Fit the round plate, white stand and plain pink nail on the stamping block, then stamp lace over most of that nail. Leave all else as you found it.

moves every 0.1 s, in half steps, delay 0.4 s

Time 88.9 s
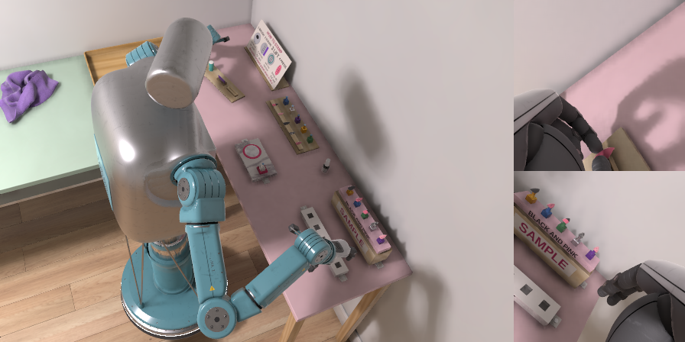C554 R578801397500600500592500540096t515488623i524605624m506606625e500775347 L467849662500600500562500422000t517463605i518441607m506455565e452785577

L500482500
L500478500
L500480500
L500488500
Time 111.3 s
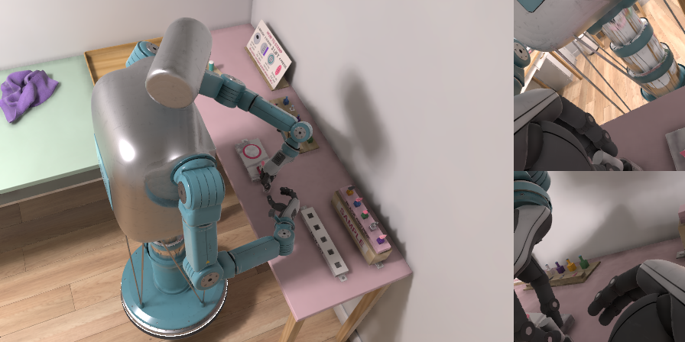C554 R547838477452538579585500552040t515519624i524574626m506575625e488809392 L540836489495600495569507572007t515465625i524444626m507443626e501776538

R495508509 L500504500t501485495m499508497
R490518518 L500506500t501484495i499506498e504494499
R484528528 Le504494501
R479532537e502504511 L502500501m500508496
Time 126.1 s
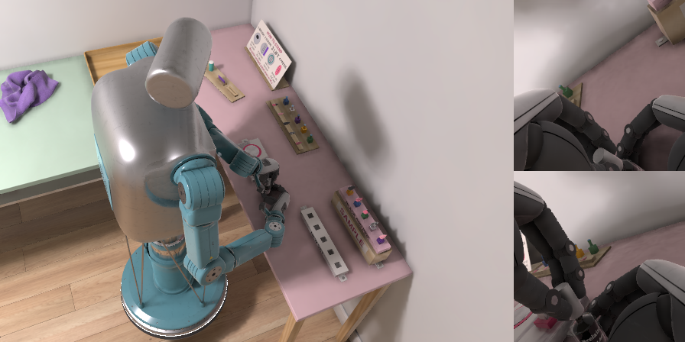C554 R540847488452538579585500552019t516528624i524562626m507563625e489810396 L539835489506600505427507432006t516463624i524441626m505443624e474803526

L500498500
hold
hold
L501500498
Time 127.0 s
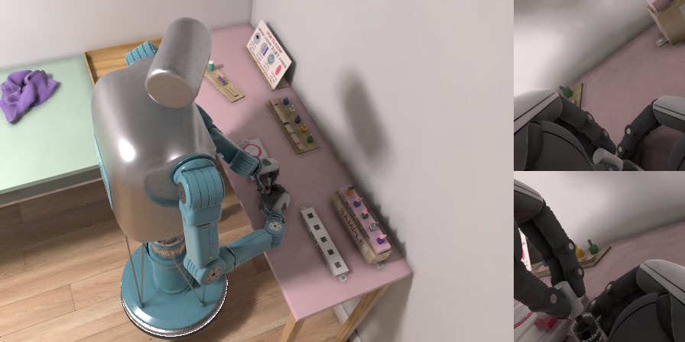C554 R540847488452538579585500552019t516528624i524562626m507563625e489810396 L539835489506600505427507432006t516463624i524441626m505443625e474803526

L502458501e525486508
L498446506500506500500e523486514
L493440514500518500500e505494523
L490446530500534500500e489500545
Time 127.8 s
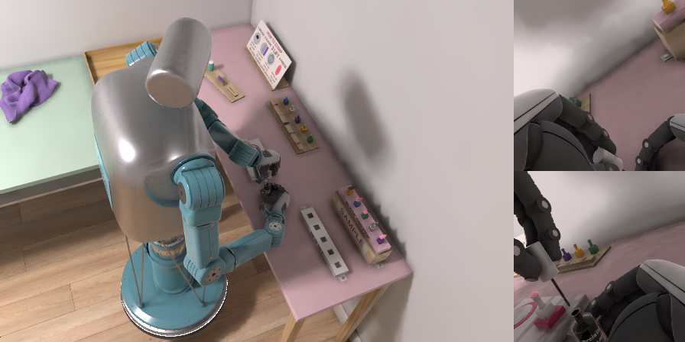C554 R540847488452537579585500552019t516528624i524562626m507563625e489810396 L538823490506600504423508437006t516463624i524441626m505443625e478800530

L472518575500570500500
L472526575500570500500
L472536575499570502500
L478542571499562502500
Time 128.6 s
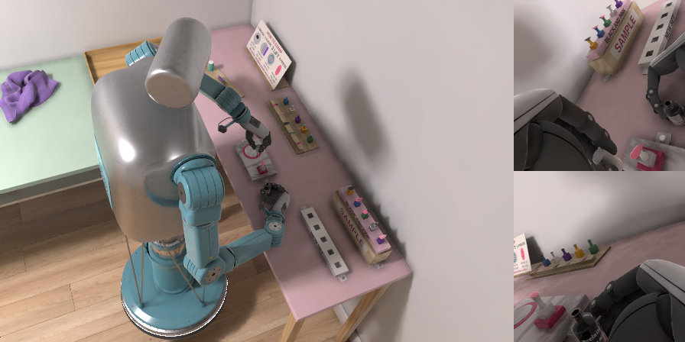C554 R540847488452538579585500552019t516528624i524562626m507563625e489810396 L528824520507600498406507534006t515463624i524442626m505443625e448780581

hold
hold
L500500500
hold
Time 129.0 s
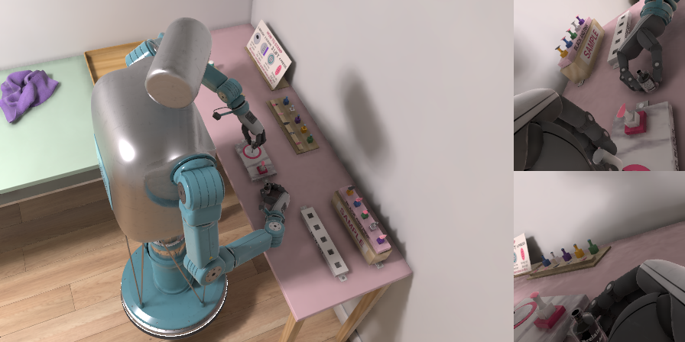C554 R540847488452538579585500552019t516528624i524562626m507563625e489810396 L525831528507600496415508552006t515463624i524442626m505443625e445775585

L499502502
L501506503501500503500
L501508503t503486495i497512495m501505498
L501506503
L499506502
L500506500
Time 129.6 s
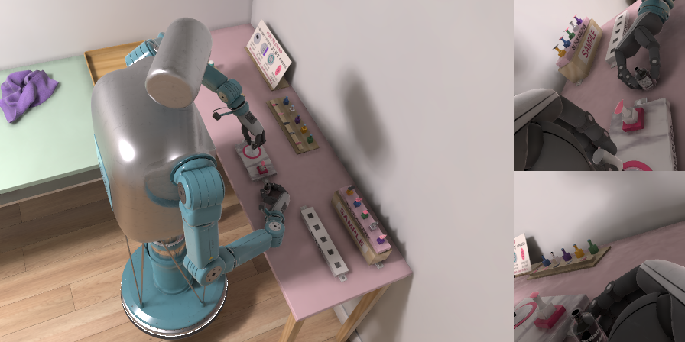C554 R540847488452538579585500552019t516528624i524562626m507563625e489810396 L525832528506600496415507552006t515463624i524442626m505443625e445775585

L500506500t502490497i499508497m500502499
L500504500
L500506500
L500508500t502489496i498509496m500504498
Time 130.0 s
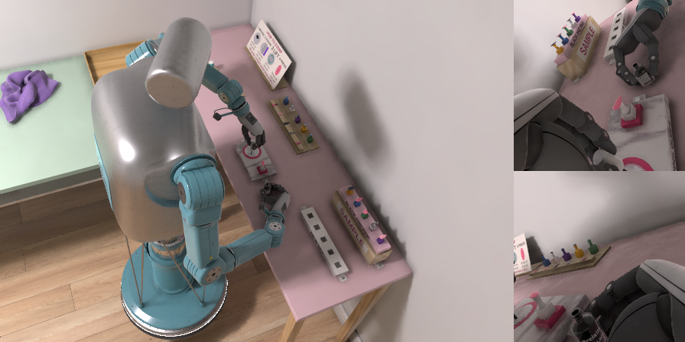C554 R540847488452538579585500552019t516528624i524562626m507563625e489810396 L525833528506600497415506552007t515464624i523442625m507443625e445776585

R500500500 L500500500t503487496i497510496
Lt503486496m500505498
hold
hold
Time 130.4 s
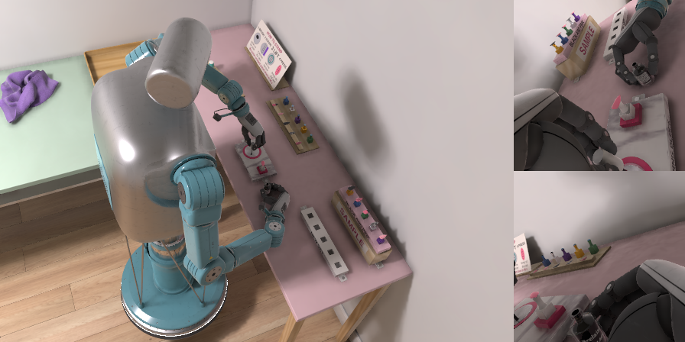C554 R540847488452538579585500552019t516528624i524562626m507563625e489810396 L526834528506600497415507552007t515464624i524442625m507443625e445776585

hold
Rt502519494m499490495
L499500502t502488496i499509497m500503498
L497500508t502490497
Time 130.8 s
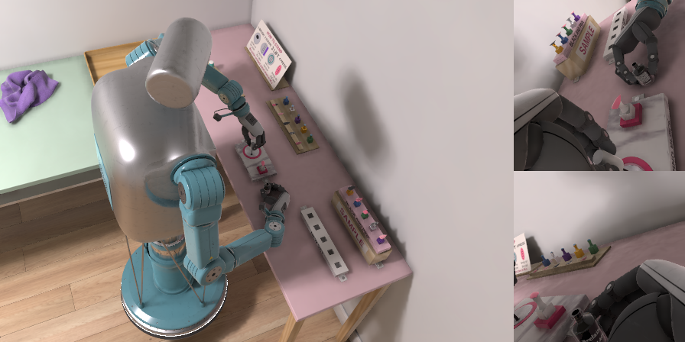C554 R540847488452538579585500552019t516528624i524562626m507563625e489810396 L526834528506600497415506552007t515464624i523442625m507443625e445776585

L495500513
L496500518
L496500518
L496500518
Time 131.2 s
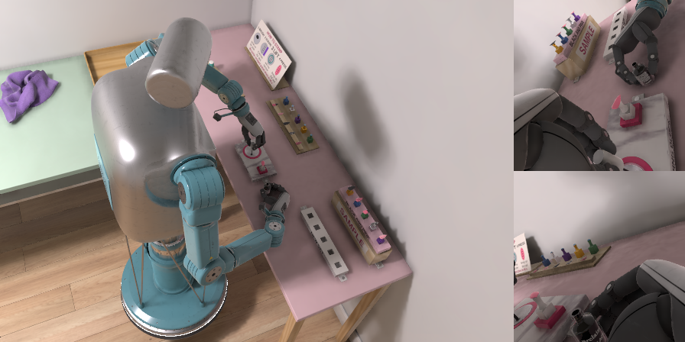C554 R540847488452538579585500552019t516528624i524562626m506563625e489810396 L525834529506600497415506552007t515464624i524442625m507443625e445776585

L495500515
L496496511
L498490506
Ri499489496m499491496 L499486502
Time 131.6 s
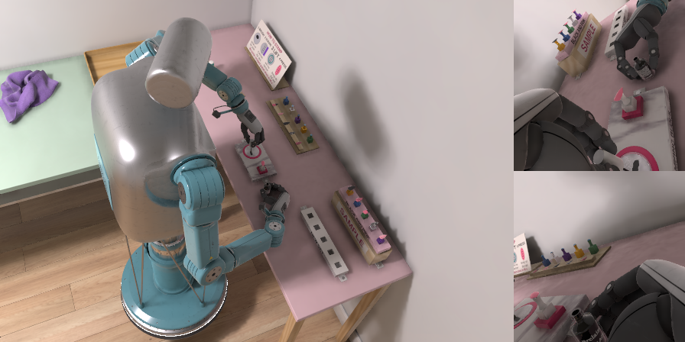C554 R540847488452538579585500552019t516528624i524562626m506563625e489810396 L524834533506600497415506552007t515464624i524442625m507443625e443773587

L500486500
hold
L502496501
hold
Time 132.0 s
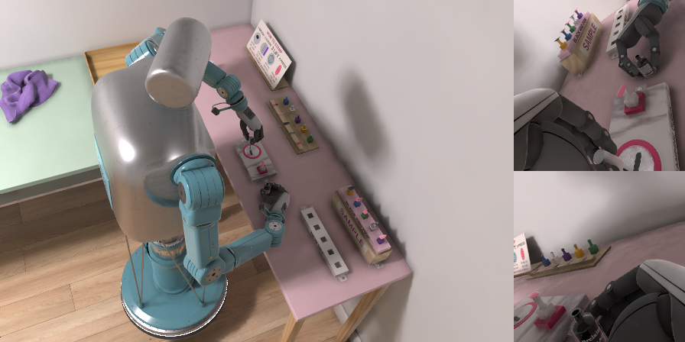C554 R540847488452538579585500552019t516528624i524562626m506563625e489810396 L524832534506600497415506552007t515464624i524442625m507443625e442772587

L500500500
L499498497
L501490498500498500500
L503478492500492500500
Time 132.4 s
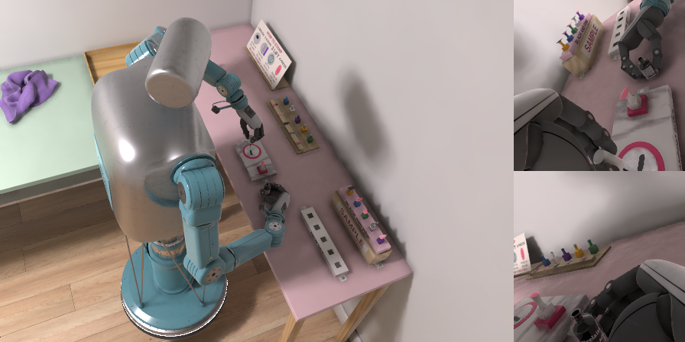C554 R540847488452538579585500552019t516528624i525562626m506563625e489810396 L524830534506600497415506552007t515464624i524442625m507443625e442771588

R500502500 L507462479500478500500
L510452463500462500500
R500504500 L519454445500448500500
L525464433500438500500t503488496
L528474423501432498500t503486495i497510496m499504498
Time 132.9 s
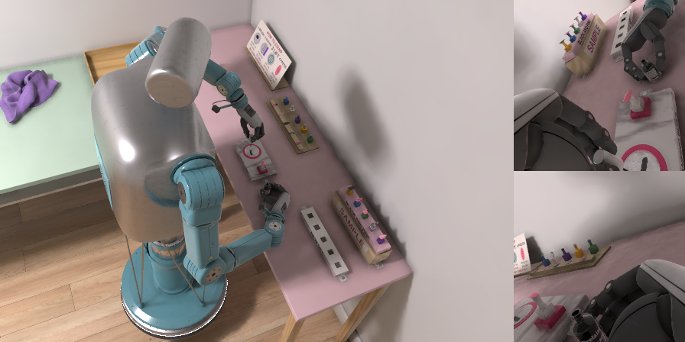C554 R540847488452538579585500552019t516528624i525562626m506563625e489810396 L524827533506600497413506548007t515464624i524442625m507443625e442772587

L528484419501430498500t504485495i497511496m499505498
L529492415500432500500e596570368
L530500413500432500500e592550360
L530508413500434500500
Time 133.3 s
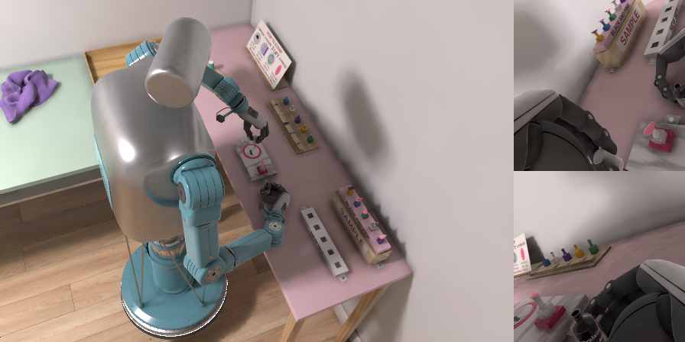C554 R540847488452537579585500552019t516528624i525562626m506562625e489810396 L528818521506600499401506510007t515464624i524442625m507443625e455787574

Ri498490497m500492497 L526516418502440501500e545528350
L521524433502452501500e513524363
L516526448500464500500e497516398
L510522472501480498500e499506447
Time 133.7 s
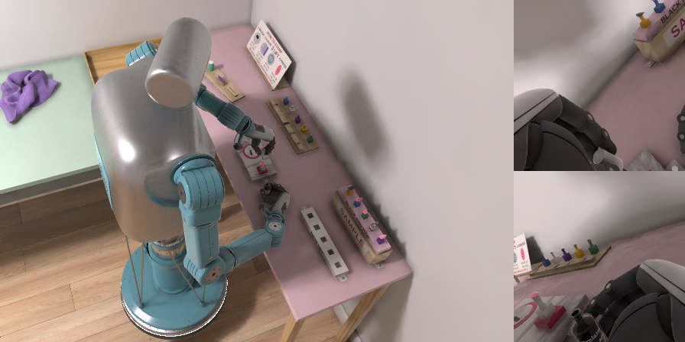C554 R540847488452537579585500552019t516527624i525562626m506562625e489810396 L535817503507600502409507460007t516464624i524442625m506443624e473799545

L506516487e503498486
Le503498503
hold
hold
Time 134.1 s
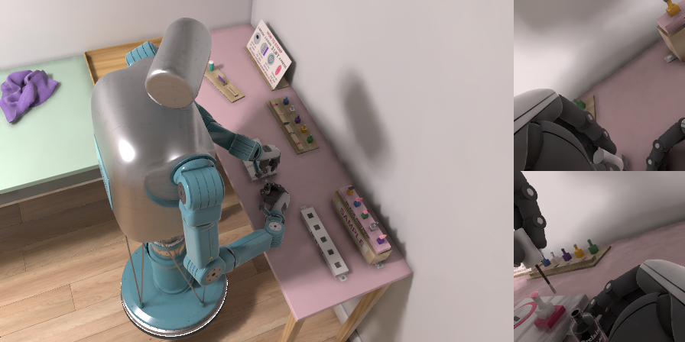C554 R540847488452537579585500552019t516528624i525562626m506562625e489810396 L538821490505600504425506434007t516464624i524442625m506443624e474803524

Lt502485495
L498502499
L497504497
L497506497e503498503
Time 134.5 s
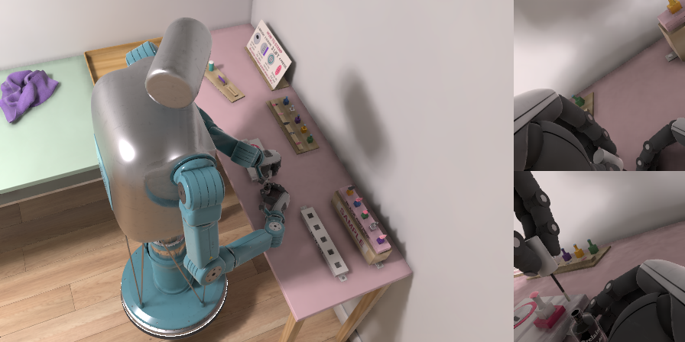C554 R540847488452538579585500552019t516528624i525562626m506562625e489810396 L539823489506600505427507432007t516464624i524442625m506443624e475802523

L498508499e506496508
L499510502e507496511
L500510500e508496509
L503510499e508496509
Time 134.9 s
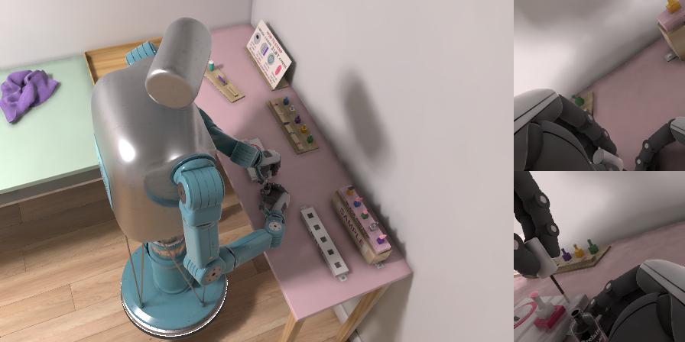C554 R540847488452538579585500552019t516528624i525562626m506562625e489810396 L538824488506600505427507432007t515464624i524442625m506443625e475802523

L502512501e508496509
L500512500e505496510
L500512500e506494508
L500510500e504496508
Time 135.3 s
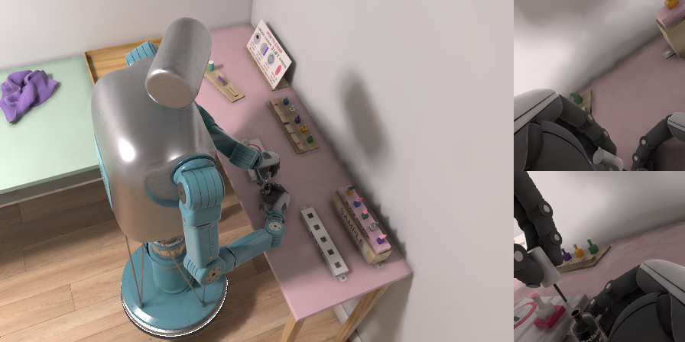C554 R540847488452538579585500552019t516528624i525562626m506562625e489810396 L538826488506600505427507432007t515464624i524442625m506443625e476802525

L499510502
L500512500
L500512500
L500510500
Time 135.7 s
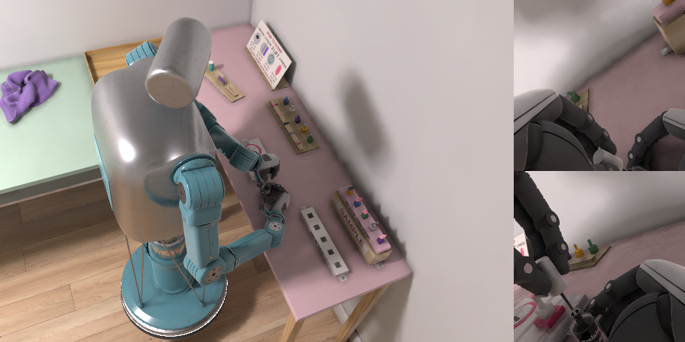C554 R540847488452538579585500552019t516528624i525562626m506562625e489810396 L539828488506600505427507432007t515464624i524442625m506443625e477801527

L502510501
L502512501
L500512500
L500512500
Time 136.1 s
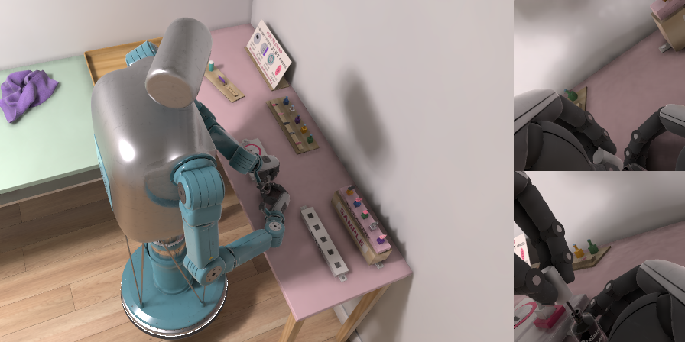C554 R540847488452538579585500552019t516528624i525562626m506562625e489810396 L538830488506600505427507432007t515464624i524442625m506443625e477801528

L501510503
L501510503
L500510500
L500508500
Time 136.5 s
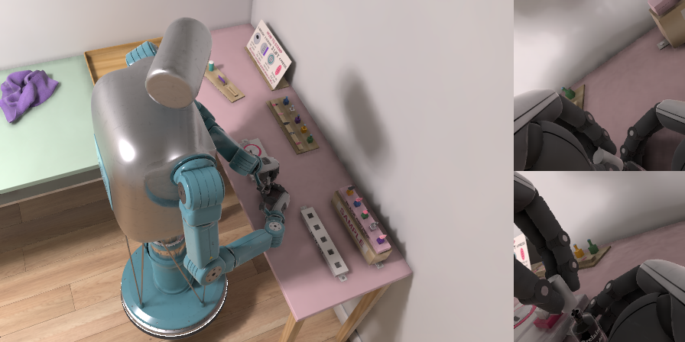C554 R540847488452538579585500552019t516528624i525562626m506562625e489810396 L539833488506600505427507432007t515464624i524442625m506443625e476802528

L500506500
Rt503520494i497489497 L500506500
L500506500
hold
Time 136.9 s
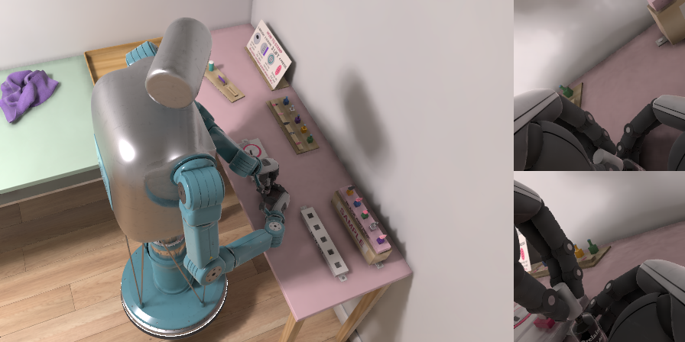C554 R540847488452538579585500552019t516528624i525562626m506562625e489810396 L539835489506600505427507432007t515464624i524442625m506443625e475802528

L500506500
R500500500 L500500500
hold
hold
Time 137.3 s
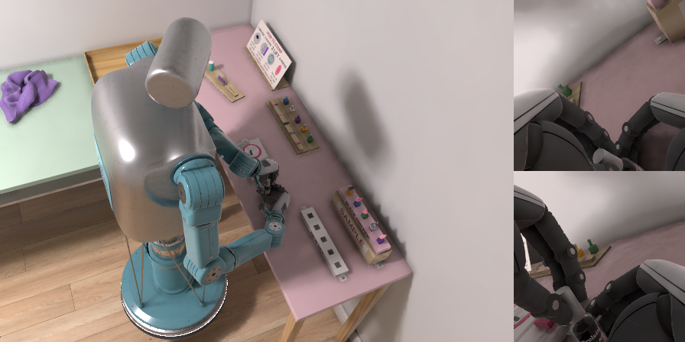C554 R540847488452538579585500552019t516528624i524562626m506562625e489810396 L539836489506600505427507432006t515464624i524441625m506443625e475802528

Lt502486495i497513495
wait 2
R500502500 L498502499500524500500t502485495
R500504500 L497504501500552500500
L499504504500580500500
L499504504499604502500e492466622
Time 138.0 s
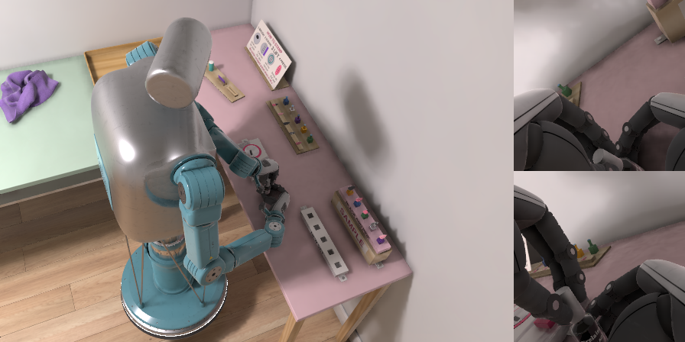C554 R540847488452538579585500552019t516528624i524562626m506562625e489810396 L539836489506600505427507432006t515464624i523441625m506443625e475802528

Rt502519494m499493497 L499504504499616502500
L501504504497618501500e507430621
L499506504497614501500
L499506504497608501500
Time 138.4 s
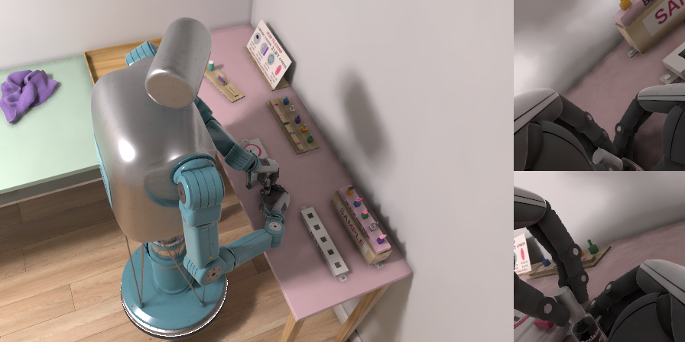C554 R540847488452537579585500552019t516527624i524562626m506562625e489810396 L539836489507600502405508470006t515464624i523441625m506443624e473799546

L499506502497594501500
L501504503497578501500
L501504503499568502500
L503506503499566502500
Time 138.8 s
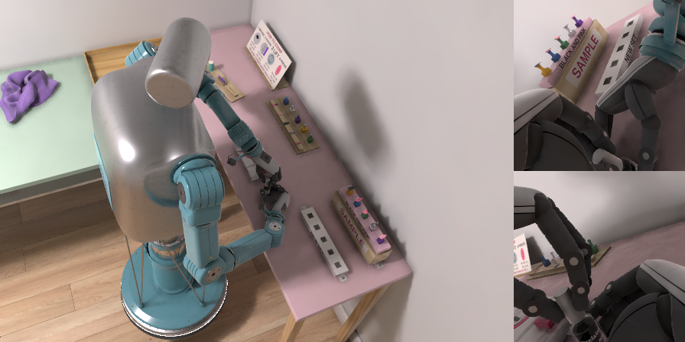C554 R540847488452537579585500552020t516527624i524561626m506562625e489810396 L539836489506600497415507552006t515463624i523441625m506443624e477782567

L503506503499568502500
L504504501499568502500
L504504501500572500500e523526451
L502506501500588500500
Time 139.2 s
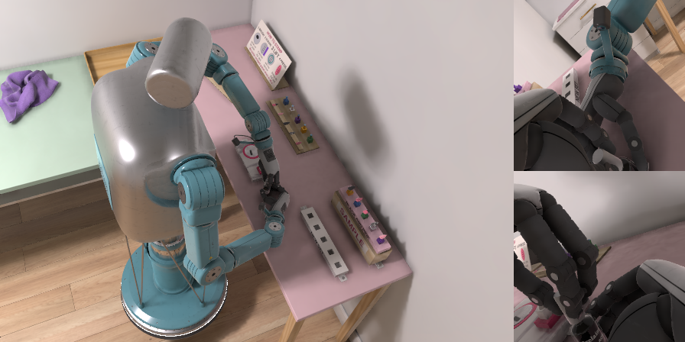C554 R540847488452537579585500552020t516527624i524561626m506562625e489810396 L539836490503600493457507590006t515463624i523441625m506443624e488768569

L503506499499604502500
L503504497499594502500
L503504499500572500500t501488496i499511496m500504499
L500504500502542501500t500495499i499504499m500501500
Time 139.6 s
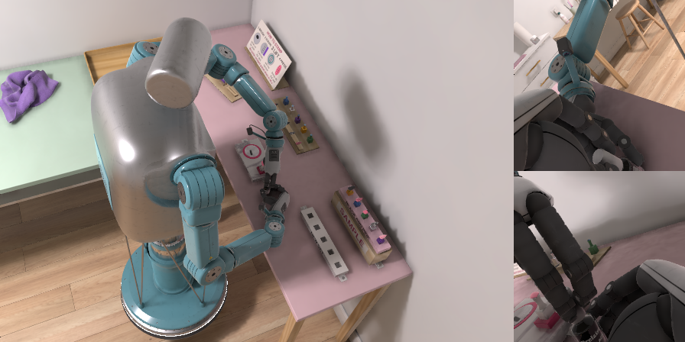C554 R540847488452537579585500552019t516527624i524562626m506562625e489810396 L540836490500600493500507600006t515464624i523441625m506443625e493769563

Lt500501500i500499500m500499500
L498502499502482501500t500501500i499498500
L496500499503452499500t500502500i500498500m500498500e472504564
L496500501501420498500t500502500i500498500m500497500
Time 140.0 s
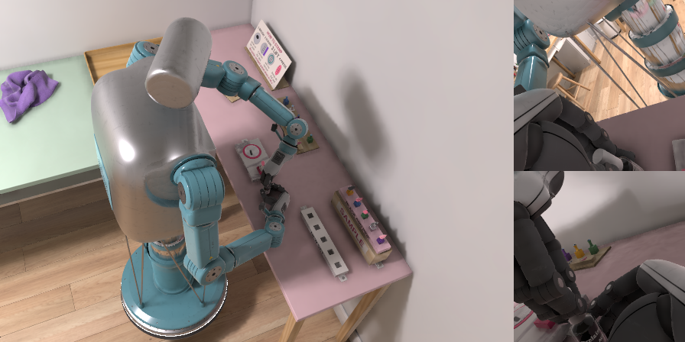C554 R540847488452537579585500552019t516527624i524561626m506562625e489810396 L540836489495600493563508577006t515464624i524441625m506443625e504769542

Rt502519495m500494498 L497500501500398500500t501505500i500495500m500494500
L497500501500400500500t501506500m500494501e444496584
L498500499500414500500
L499498497498422499500t500502500m501498500e465494545
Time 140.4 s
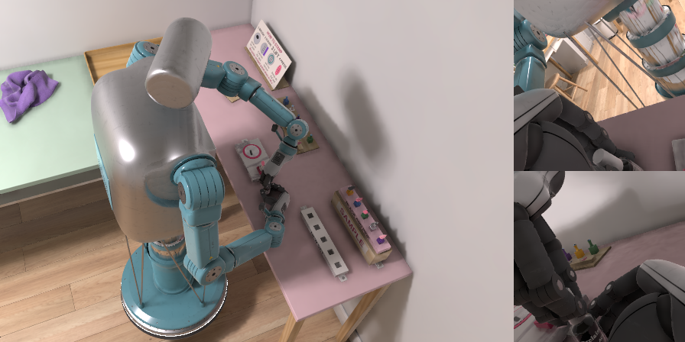C554 R540847488452537579585500552019t516527624i524561626m506562625e489810396 L540836489497600494546506589012t514467625i523439626m506441625e499770553

L499498497498426499500i501500500m501499500e458520530
R500504500 L496500499497426501500
L499500497500426500500
L501500498500418500500
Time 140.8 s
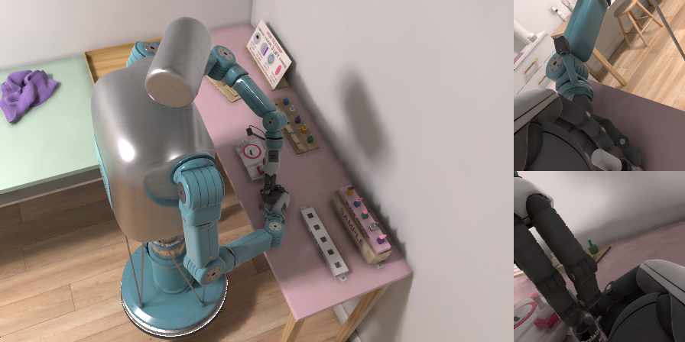C554 R540847488452537579585500552020t516527624i524562626m506563625e489810396 L539837489501600495478506597022t515472625i523435626m506435626e489769567

L504500499501402498500
L504500501501388498500
L502500501503382499500
L503500499503382499500
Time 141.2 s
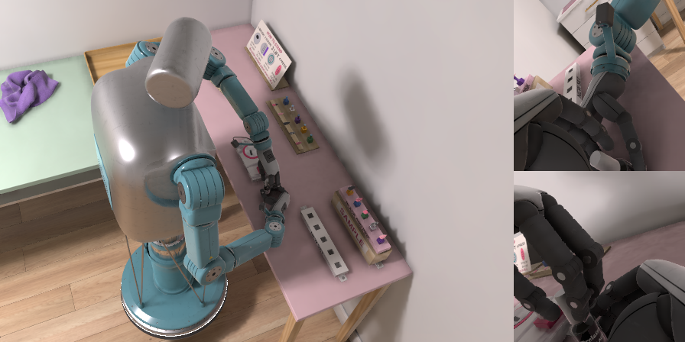C554 R540847488452537579585500552020t516527624i524562626m506563625e489810396 L539836489504600495431506572023t515472625i524435626m507435625e479780567

L503500499503382499500e506550371
L501502498502394501500t500494500i500506500m500505500
L499500497502418501500
L498502499504448501500i500506500m500505500
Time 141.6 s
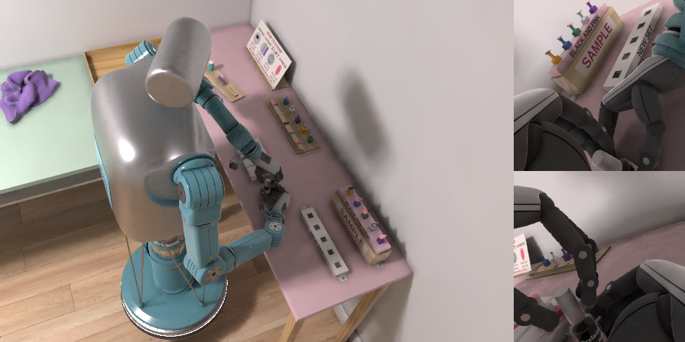C554 R540847488452537579585500552020t516527624i524562626m506563625e489810396 L539836489506600499400506499023t515472625i524435626m507435625e472798548

L498502499504476501500t500495500i500506500m500505500
Lt500495500i500506500m500505500
Lt500501500i499501500m500506500
Lt500495498i499504498m500502498
